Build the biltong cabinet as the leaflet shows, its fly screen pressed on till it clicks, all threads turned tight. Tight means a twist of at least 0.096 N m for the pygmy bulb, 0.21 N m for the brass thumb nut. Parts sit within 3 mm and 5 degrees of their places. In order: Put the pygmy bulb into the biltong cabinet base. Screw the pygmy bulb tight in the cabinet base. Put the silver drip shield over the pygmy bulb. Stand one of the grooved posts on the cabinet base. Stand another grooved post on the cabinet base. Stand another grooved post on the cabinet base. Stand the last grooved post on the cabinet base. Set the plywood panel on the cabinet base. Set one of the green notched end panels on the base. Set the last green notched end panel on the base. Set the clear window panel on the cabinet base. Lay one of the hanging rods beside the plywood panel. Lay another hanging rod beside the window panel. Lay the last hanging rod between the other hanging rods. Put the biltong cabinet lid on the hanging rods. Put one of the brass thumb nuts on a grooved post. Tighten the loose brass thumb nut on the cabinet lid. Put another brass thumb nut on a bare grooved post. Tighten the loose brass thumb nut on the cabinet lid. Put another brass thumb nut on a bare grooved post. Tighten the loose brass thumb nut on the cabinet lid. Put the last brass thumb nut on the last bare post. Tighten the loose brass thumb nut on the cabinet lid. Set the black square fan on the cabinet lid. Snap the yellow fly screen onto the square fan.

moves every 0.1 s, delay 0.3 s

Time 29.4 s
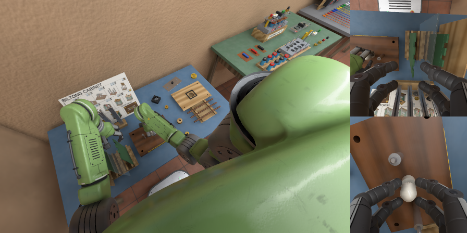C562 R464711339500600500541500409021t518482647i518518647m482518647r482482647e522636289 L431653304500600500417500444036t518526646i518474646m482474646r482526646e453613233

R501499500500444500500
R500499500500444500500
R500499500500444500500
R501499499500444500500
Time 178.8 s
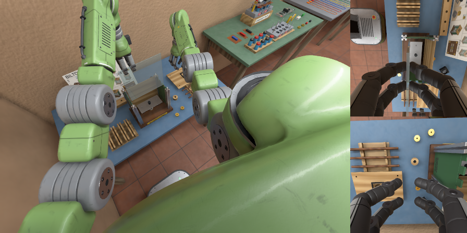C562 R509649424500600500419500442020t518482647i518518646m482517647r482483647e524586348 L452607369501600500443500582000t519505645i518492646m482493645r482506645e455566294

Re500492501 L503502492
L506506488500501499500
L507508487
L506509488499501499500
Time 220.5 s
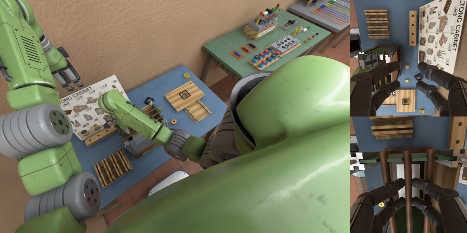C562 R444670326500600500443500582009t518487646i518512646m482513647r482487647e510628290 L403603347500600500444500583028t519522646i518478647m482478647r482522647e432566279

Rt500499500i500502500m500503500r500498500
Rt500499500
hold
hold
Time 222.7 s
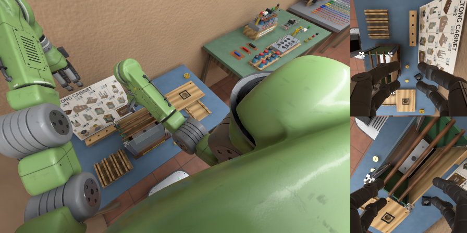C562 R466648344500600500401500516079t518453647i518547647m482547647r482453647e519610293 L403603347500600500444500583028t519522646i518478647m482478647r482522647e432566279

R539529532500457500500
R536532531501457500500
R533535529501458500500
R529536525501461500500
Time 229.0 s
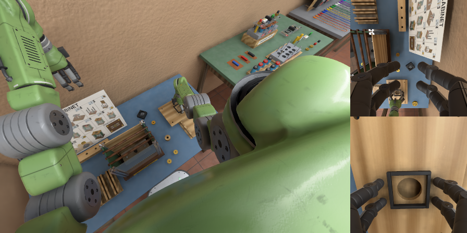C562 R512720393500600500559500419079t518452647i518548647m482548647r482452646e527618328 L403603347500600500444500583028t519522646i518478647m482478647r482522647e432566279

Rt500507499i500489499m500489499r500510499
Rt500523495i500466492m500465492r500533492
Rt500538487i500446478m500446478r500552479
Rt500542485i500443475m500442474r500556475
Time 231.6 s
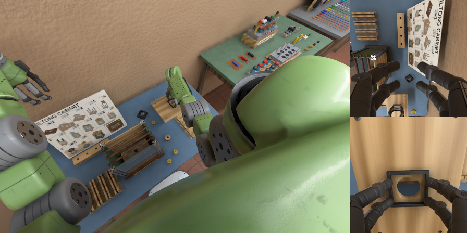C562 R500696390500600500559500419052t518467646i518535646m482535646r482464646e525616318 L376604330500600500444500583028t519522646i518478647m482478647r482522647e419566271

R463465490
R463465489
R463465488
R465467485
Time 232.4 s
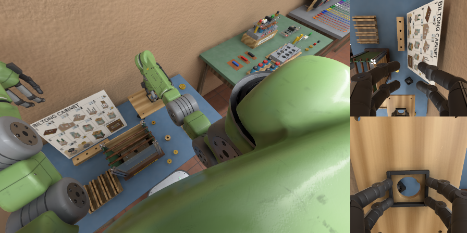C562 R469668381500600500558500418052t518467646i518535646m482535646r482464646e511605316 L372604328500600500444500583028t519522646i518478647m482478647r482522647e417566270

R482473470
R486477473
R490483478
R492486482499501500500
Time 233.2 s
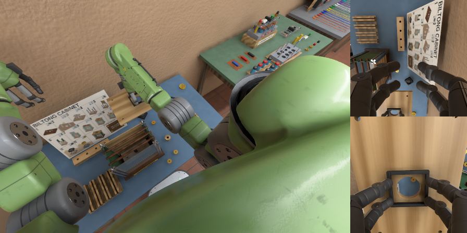C562 R452647361500600500557500418052t518467646i518535646m482535646r482464646e506599307 L372604328500600500444500583028t519522646i518478647m482478647r482522647e417566270

hold
hold
hold
L502499499
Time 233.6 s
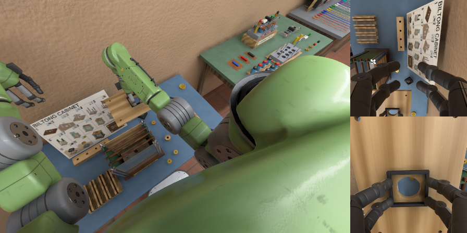C562 R451645359500600500556500417052t518467646i518535646m482535646r482464646e506598306 L372604328500600500444500583028t519522646i518478647m482478647r482522647e417566270

R503499500 L503499499
hold
L502499499
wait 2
B497499500
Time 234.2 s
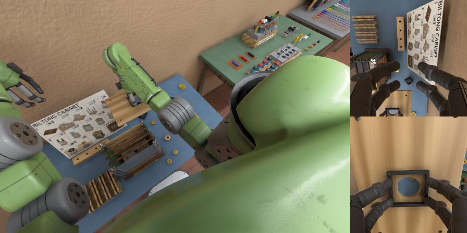C562 R451645359500600500556500417052t518467646i518535646m482535646r482464646e506598306 L373604328500600500444500583028t519522646i518478647m482478647r482522647e418566270

B486497500
B471495499
R505496495501500500500 B457494499
B448492499
B442491500
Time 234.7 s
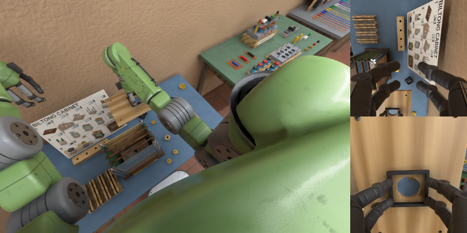C562 R452646358500600500556500417052t518467646i518535646m482535646r482464646e508598304 L373604328500600500444500583028t519522646i518478647m482478647r482522647e419566268

B442491500
B447492499
L497503505 B457493499
B469495500
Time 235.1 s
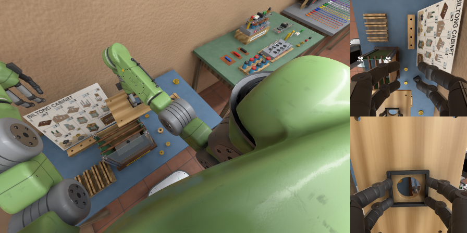C562 R452645358500600501556500417052t518467646i518535646m482535646r482464646e507598304 L373603328500600500444500583028t519522646i518478647m482478647r482522647e419566269

B484497500
hold
hold
hold
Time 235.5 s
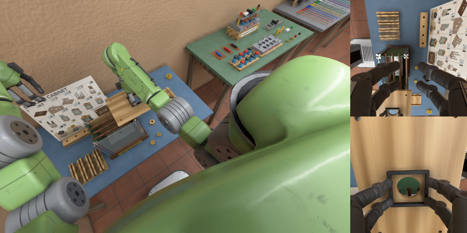C561 R450645360500600501556501417052t518467646i518535646m482535646r482464646e503598308 L372603330500600501444499583028t519522646i518478647m482478647r482522647e415566273

hold
hold
hold
hold
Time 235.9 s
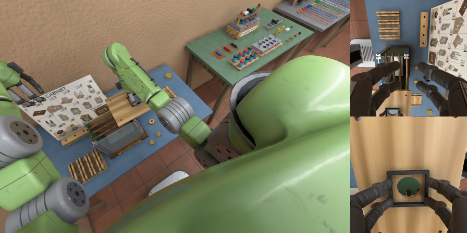C562 R451646359500600500556500417052t518467646i518535646m482535646r482464646e506598305 L372604329500600500444500583028t519522646i518478647m482478647r482522647e418566270

hold
hold
hold
R499502499
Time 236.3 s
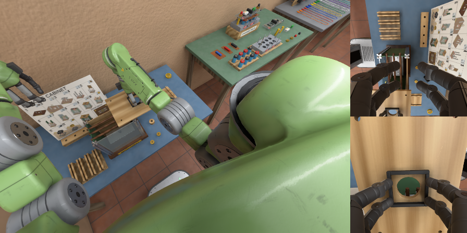C562 R451645359500600501556500417052t518467646i518535646m482535646r482464646e506598306 L373603329500600501444499583028t519522646i518478647m482478647r482522647e417566270

R498505497500499500500
R497508496
R496509496
R496507497500499500500
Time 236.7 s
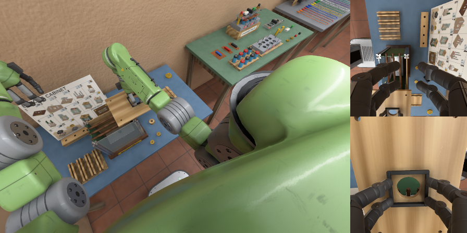C562 R451646359500600500556500417052t518467646i518535646m482535646r482464646e506598305 L373604329500600500444500583028t519522646i518478647m482478647r482522647e418566270

R497504498
hold
hold
R502498499501500501500
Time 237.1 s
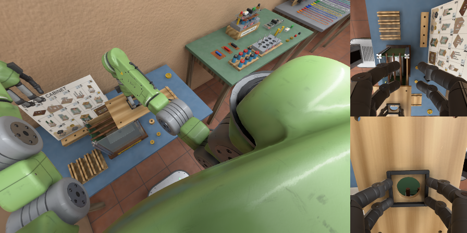C562 R449650358501600500557500418052t518467646i518535646m482535646r482464646e504600306 L373604329500600500444500583028t519522646i518478647m482478647r482522647e417566270

hold
hold
hold
hold
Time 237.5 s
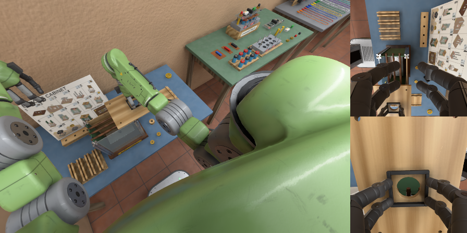C562 R448651358500600500558500418052t518467646i518535646m482535646r482464646e505601305 L373604329500600500444500583028t519522646i518478647m482478647r482522647e418566270

hold
R500498499
hold
hold
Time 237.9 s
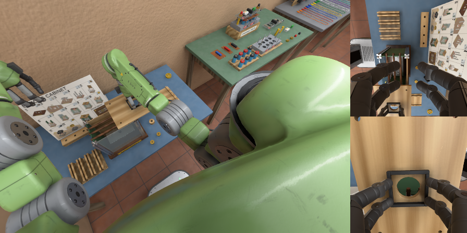C562 R448651358500600501558501418052t518467646i518535646m482535646r482464646e505601305 L373604329500600500444500583028t519522646i518478647m482478647r482522647e418566270

hold
R496499495
R488500490
R479500484
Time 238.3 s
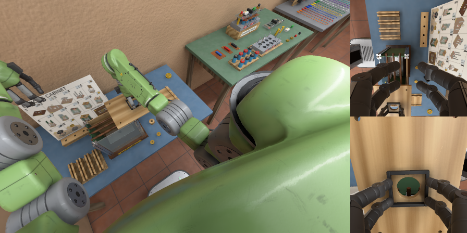C562 R448651358500600501558501418052t518467646i518535646m482535646r482464646e505601305 L373604329500600500444500583028t519522646i518478647m482478647r482522647e418566270

R473500480
R470500478
R470501477
R471501477
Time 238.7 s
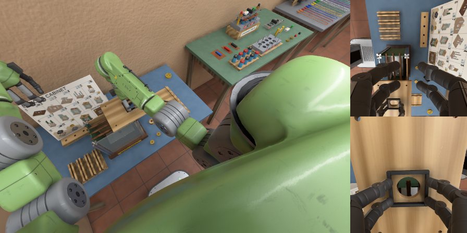C562 R441651353500600501558500418052t518467646i518535646m482535646r482464646e502601304 L373604329500600500444500583028t519522646i518478647m482478647r482522647e417566270

R471500478
R471500478
R473500479
R479501483
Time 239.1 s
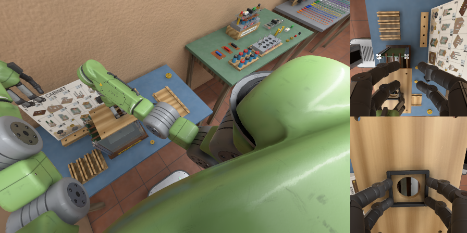C562 R429652344500600501558500418052t518467646i518535646m482535646r482464646e495600303 L373604329500600500444500583028t519522646i518478647m482478647r482522647e418566270

R484501487
R492502493
R498503496
R501502499
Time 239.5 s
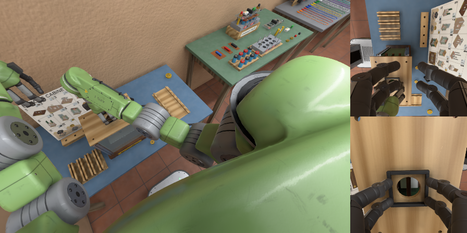C562 R418653336501600501558500418052t518467646i518535646m482535646r482464646e487599301 L373604329500600500444500583028t519522646i518478647m482478647r482522647e418566270

R502500500
hold
R502498499499500500500
hold
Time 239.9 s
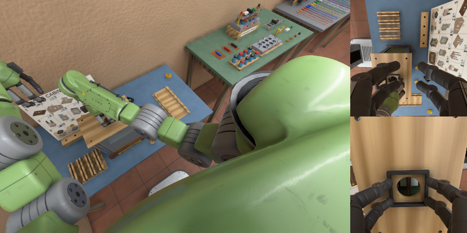C562 R415655335500600501558500418052t518467646i518535646m482535646r482464646e485599300 L373604329500600500444500583028t519522646i518478647m482478647r482522647e418566270

hold
hold
hold
R503498500
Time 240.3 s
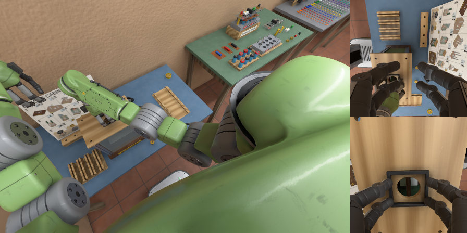C562 R416655335500600500558500418052t518467646i518535646m482535646r482464646e485599300 L373604329500600500444500583028t519522646i518478647m482478647r482522647e418566270

hold
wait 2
R502500500
R501503500
R501504500
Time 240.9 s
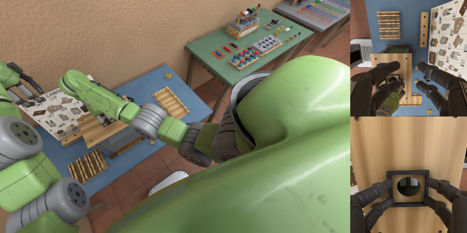C562 R416655335500600500558500418052t518467646i518535646m482535646r482464646e485599300 L373604329500600500444500583028t519522646i518478647m482478647r482522647e418566270

R502504500
R502502500
hold
hold
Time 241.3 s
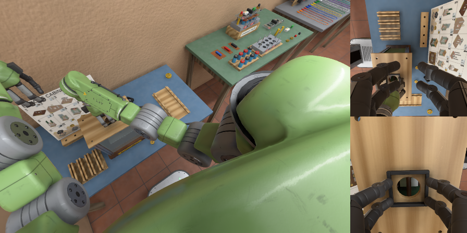C562 R416657335500600500558500418052t518467646i518535646m482535646r482464646e485600300 L373604329500600500444500583028t519522646i518478647m482478647r482522647e418566270

R502498499
R502499499
R502503499
R502507499
R502509499
R502507500
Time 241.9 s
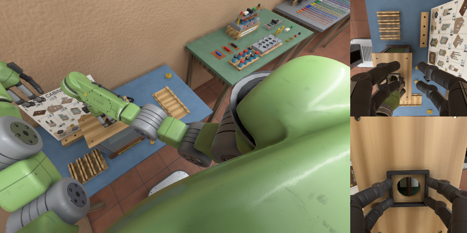C562 R416657335500600500558500418052t518467646i518535646m482535646r482464646e485600300 L373604329500600500444500583028t519522646i518478647m482478647r482522647e418566270

R502503500
hold
R502500499
hold
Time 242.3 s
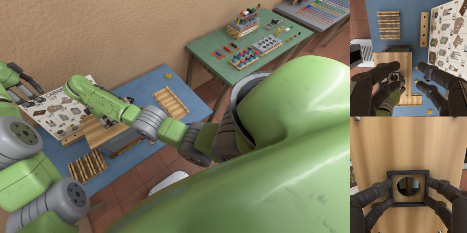C562 R416661335500600500558500418052t518467646i518535646m482535646r482464646e485602300 L373604329500600500444500583028t519522646i518478647m482478647r482522647e418566270

Rt500520495i500469491m500469491r500532491
Rt500512498i500479495m500478495r500522495
R502499499t500497501i500497500m500497500r500503500
R502498499t500486501i500511500m500511500r500489500
Rt500484500i500514500m500514500r500487500
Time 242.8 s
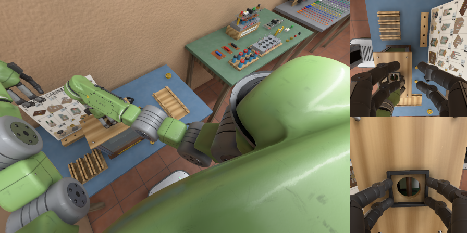C562 R415661335500600500558500418052t518467646i518535646m482535646r482464646e485602301 L373604329500600500444500583028t519522646i518478647m482478647r482522647e418566270

R502498500t500484500i500514500r500487500
Rt500494500i500506500m500506500r500494500
Rt501500500r500499500
Rt500502500
R502498499t500502500
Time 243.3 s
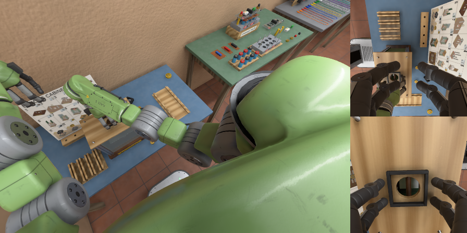C562 R416661335500600500558500418079t518452647i518547647m482547647r482453647e485602300 L373604329500600500444500583028t519522646i518478647m482478647r482522647e418566270

R501491499
R503482500t500503500i500497500m500498500r500503500
R510474502t500508500i500492500m500492500r500508500
R520472505t500511500i500488500m500488500r500512500
R535479510t500510500i500488500m500488500r500512500
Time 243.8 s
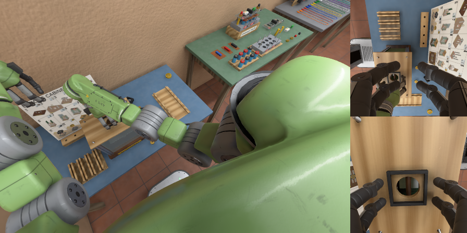C562 R416660335500600500558500418081t518452647i518548647m482548647r482452647e485601300 L373604329500600500444500583028t519522646i518478647m482478647r482522647e418566270

R549490514t500511500i500488500m500488500r500512500
R559501516t500511500i500488500m500488500r500512500
R563509518t500512500i500488500m500488500r500512500
R562517518t500505499i500493499m500492499r500507499
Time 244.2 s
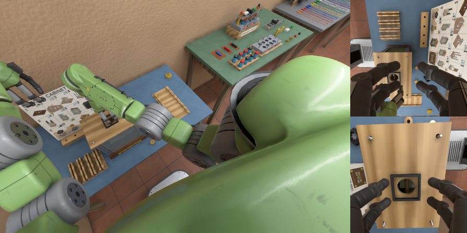C562 R423649338500600500558500418060t518462647i518538647m482538647r482462647e491599300 L373604329500600500444500583028t519522646i518478647m482478647r482522647e418566270

R560523517500499499500t500518494i500475491m500475491r500525491
R553534513500496499500t500503500i500497500m500497500r500503500e532515491
R546544507500493499500t500512497i500484495m500484495r500516495e528517489
R537553500500488499500t500494503i500509504m500509504r500491504
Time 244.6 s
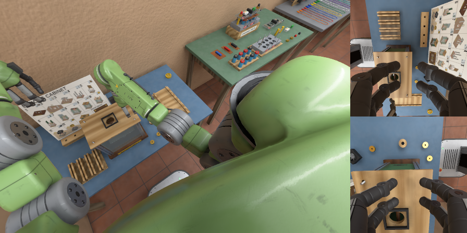C562 R447652345499600500558500418034t518475647i518525647m482525647r482475647e507605298 L373604329500600500444500583028t519522646i518478647m482478647r482522647e417566270

R528558494501484499500
R521559489501483500500
R517561486501483500500r500495501
R513558486500484500500
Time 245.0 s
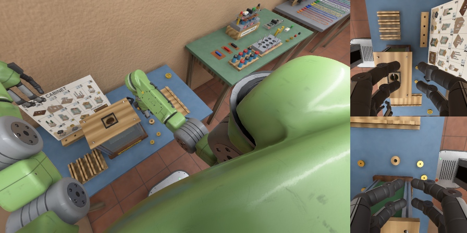C562 R467670349500600499566500425011t518485644i518512643m482512643r482489643e520613293 L373604329500600500444500583028t519522646i518478647m482478647r482522647e417566270

R510553486500486500500
R508544488501488500500
R506535490501490501500
R503523493500494501500
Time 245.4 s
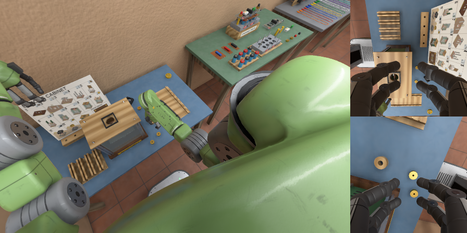C562 R474696344500600500583499444027t518478647i518521647m482521647r482478647e526623288 L372604329500600500444500583028t519522646i518478647m482478647r482522647e417566270

R503514495500496501500
R502506498
hold
hold
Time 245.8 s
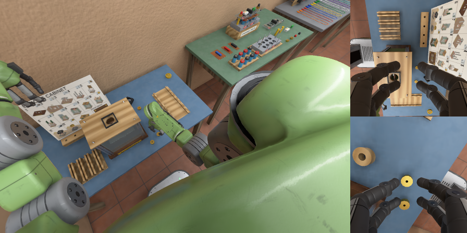C562 R476711340500600500590500456028t518478647i518522647m482522647r482478647e527627286 L372604329500600500444500583028t519522646i518478647m482478647r482522647e417566270

hold
hold
R500499499
R499499499
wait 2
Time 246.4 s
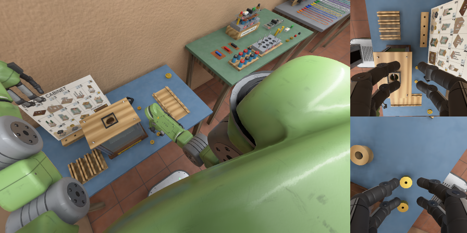C562 R477713340500600500591500458028t518478647i518522647m482522647r482478647e528628286 L372604329500600500444500583028t519522646i518478647m482478647r482522647e417566270

hold
R499506499
R497513499
R497518499
R498519500
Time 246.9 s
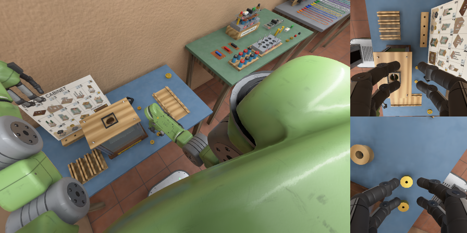C562 R476713340500600500591500458028t518478647i518522647m482522647r482478647e528628286 L372604329500600500444500583028t519522646i518478647m482478647r482522647e417566270

R499519500
R500517499501500500500t500503500i500497500m500497500r500503500
R501514499t500505500i500495500m500495500r500505500
R501509499t500505500m500495500
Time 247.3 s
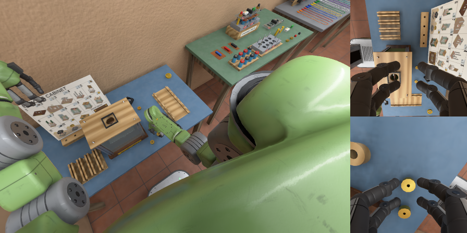C562 R475720340500600500591500458028t518478647i518522647m482522647r482478647e525630288 L372604329500600500444500583028t519522646i518478647m482478647r482522647e417566270

R501504499t500505500i500495500m500495500r500505500
Rt500505500i500495500m500495500r500505500
R501500500t500505500i500495500m500495500r500505500
Rt500505500i500495500m500495500r500505500
